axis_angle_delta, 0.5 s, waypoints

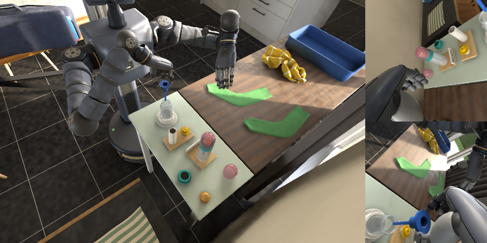R 392 7 251, 31 -5 -95, 19 98 1, 24, tips 14 20 124, 15 73 125, 6 45 63, -10 42 56, -22 41 51. L 520 224 251, 30 16 -94, -47 88 0, 73, tips 15 -3 124, 21 -90 126, 4 -91 125, -12 -91 122, -28 -93 108. Base. Camera 868 -313 825, -41 38 -83, 62 78 5

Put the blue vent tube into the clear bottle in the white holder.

right position: 0.0 0.0 -5.0; rotation: 0.64 -0.05 0.76 0.1; gripper: 0.9; thumb: 0.2 1.3 -0.2; index: 0.2 -1.3 -0.2; middle: 0.0 0.0 0.0; ring: 0.0 -0.1 0.1; little: 0.0 0.0 0.0
left position: 0.0 0.0 0.0; gripper: 7.3; thumb: 0.0 0.0 0.0; index: 0.0 0.0 0.0; middle: 0.0 0.0 0.0; ring: 0.0 0.0 0.0; little: 0.0 0.0 0.0
base: 0.0 0.0 0.0
